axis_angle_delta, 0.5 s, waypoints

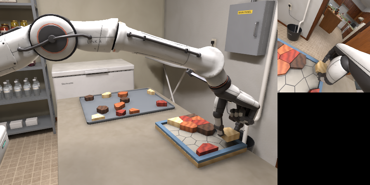R 928 -114 921, 1 -1 -100, 100 -7 1, 30, tips 22 31 176, 22 101 178, 9 63 92, -14 60 82, -31 59 75. Base. Camera 388 -586 1283, 35 88 -32, 93 -38 -2

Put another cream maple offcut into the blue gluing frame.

position: 0.0 0.0 -2.2; rotation: 0.92 -0.39 -0.04 0.4; gripper: 1.5; thumb: 0.0 0.6 -0.1; index: 0.1 -0.6 -0.1; middle: 0.0 0.0 0.0; ring: 0.0 0.0 0.0; little: 0.1 0.0 0.0
base: 0.0 0.0 0.0
